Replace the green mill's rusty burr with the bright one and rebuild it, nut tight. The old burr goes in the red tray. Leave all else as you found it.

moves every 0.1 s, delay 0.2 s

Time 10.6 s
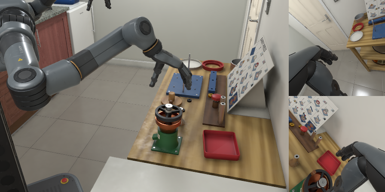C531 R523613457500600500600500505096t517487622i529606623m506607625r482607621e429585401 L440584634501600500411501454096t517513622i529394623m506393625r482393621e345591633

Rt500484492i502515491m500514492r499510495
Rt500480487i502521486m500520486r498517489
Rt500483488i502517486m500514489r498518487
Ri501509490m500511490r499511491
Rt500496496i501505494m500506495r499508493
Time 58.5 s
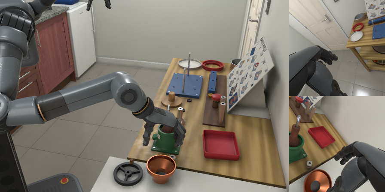C531 R514637414500600500599500517078t517495624i527590625m506590625r484580621e403605403 L440584634501600501411501454096t517513622i529394623m506393625r482393621e345591633

R509492552t500509500i499489500m500493500
R510498553t500509500i500495500m500495500
R509503551t500510500i500496500m500496500e525499506
R508507548t500510500m500497500
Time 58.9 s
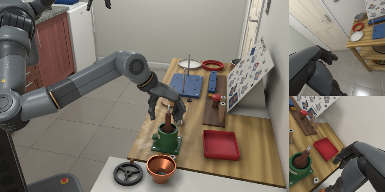C531 R518628434500600500599500517053t517507624i526576625m506576625r485573621e412603403 L440584634501600501411501454096t517513622i529394623m506393625r482393621e345591633

R506517535t500500499i500497500
R504528521t500505499i500495499m500498499
R502536509i500500499m500500499
R501536502t500506500i500497500m500499500r501494500
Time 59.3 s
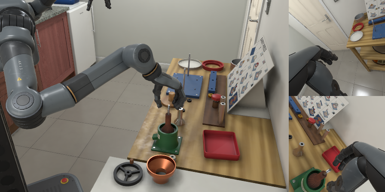C531 R522632453500600499599500517039t517517624i526572625m506572625r485573621e422604406 L440584634501600501411501454096t517513622i529394623m506393625r482393621e345591633

R500529499t500501500i500499500m500499500r500498500
R500519499t500504500i500496500m500496500r500495500
R500509499t500504500i500495500m500496500r500495500
R499503500m500496500
